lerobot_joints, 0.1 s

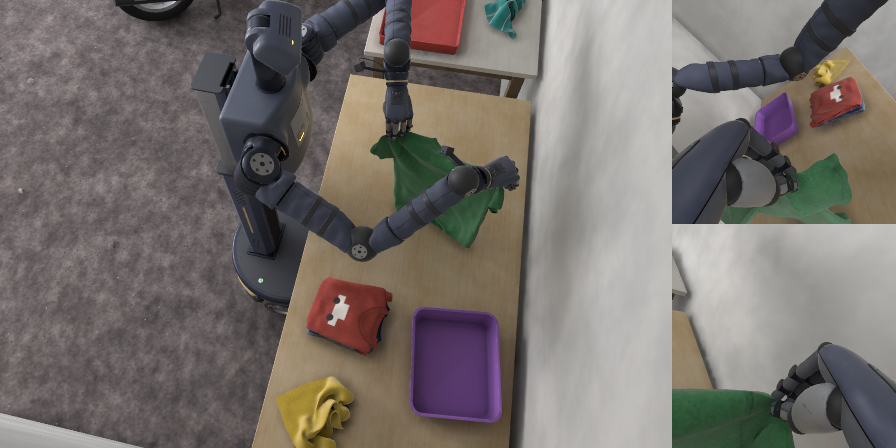R joints 67 17 -33 79 57 -72 -7, 693 -55 1144, 25 23 -94, 68 65 35, 0, tips 16 41 125, 20 55 126, 3 49 126, -13 47 122, -27 49 109. L joints 106 50 -87 130 102 -49 8, 375 28 1142, 4 -16 -99, -25 95 -17, 0, tips 16 -41 125, 20 -55 127, 6 -50 127, -13 -47 122, -28 -49 109. Torso joints 718. Base. Camera 469 -887 2382, -13 43 -89, 97 24 -2
{"right_j1.pos": 66.8, "right_j2.pos": 17.1, "right_j3.pos": -32.9, "right_j4.pos": 78.9, "right_j5.pos": 56.7, "right_j6.pos": -71.7, "right_j7.pos": -6.8, "right_grip.pos": 0, "right_thumb_x.pos": 15.8, "right_thumb_y.pos": 40.9, "right_thumb_z.pos": 124.9, "right_index_x.pos": 20.3, "right_index_y.pos": 54.5, "right_index_z.pos": 126.2, "right_middle_x.pos": 3.4, "right_middle_y.pos": 48.6, "right_middle_z.pos": 126.2, "right_ring_x.pos": -12.9, "right_ring_y.pos": 47.4, "right_ring_z.pos": 121.7, "right_little_x.pos": -27.2, "right_little_y.pos": 49.0, "right_little_z.pos": 109.3, "left_j1.pos": 106.1, "left_j2.pos": 49.8, "left_j3.pos": -86.6, "left_j4.pos": 129.8, "left_j5.pos": 102.5, "left_j6.pos": -49.0, "left_j7.pos": 7.9, "left_grip.pos": 0, "left_thumb_x.pos": 15.7, "left_thumb_y.pos": -41.5, "left_thumb_z.pos": 125.4, "left_index_x.pos": 19.7, "left_index_y.pos": -55.1, "left_index_z.pos": 126.7, "left_middle_x.pos": 5.7, "left_middle_y.pos": -49.8, "left_middle_z.pos": 126.7, "left_ring_x.pos": -12.7, "left_ring_y.pos": -47.3, "left_ring_z.pos": 122.0, "left_little_x.pos": -27.5, "left_little_y.pos": -49.0, "left_little_z.pos": 109.1, "t1.pos": 718.0, "forward.pos": 0.0, "left.pos": 0.0, "turn_left.pos": 0.0}

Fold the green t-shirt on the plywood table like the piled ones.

{"right_j1.pos": 68.7, "right_j2.pos": 18.5, "right_j3.pos": -31.3, "right_j4.pos": 77.2, "right_j5.pos": 60.7, "right_j6.pos": -73.7, "right_j7.pos": -10.7, "right_grip.pos": 0, "right_thumb_x.pos": 19.9, "right_thumb_y.pos": 77.6, "right_thumb_z.pos": 104.6, "right_index_x.pos": 19.6, "right_index_y.pos": 32.9, "right_index_z.pos": 116.0, "right_middle_x.pos": 5.3, "right_middle_y.pos": 37.3, "right_middle_z.pos": 119.9, "right_ring_x.pos": -12.8, "right_ring_y.pos": 47.4, "right_ring_z.pos": 121.7, "right_little_x.pos": -27.0, "right_little_y.pos": 49.5, "right_little_z.pos": 109.3, "left_j1.pos": 108.3, "left_j2.pos": 44.0, "left_j3.pos": -85.9, "left_j4.pos": 128.0, "left_j5.pos": 99.8, "left_j6.pos": -49.0, "left_j7.pos": 14.9, "left_grip.pos": 0, "left_thumb_x.pos": 20.2, "left_thumb_y.pos": -79.6, "left_thumb_z.pos": 105.8, "left_index_x.pos": 19.6, "left_index_y.pos": -32.0, "left_index_z.pos": 116.4, "left_middle_x.pos": 4.7, "left_middle_y.pos": -37.2, "left_middle_z.pos": 119.5, "left_ring_x.pos": -12.7, "left_ring_y.pos": -47.2, "left_ring_z.pos": 121.9, "left_little_x.pos": -27.5, "left_little_y.pos": -49.7, "left_little_z.pos": 109.0, "t1.pos": 718.0, "forward.pos": 0.0, "left.pos": 0.0, "turn_left.pos": 0.0}
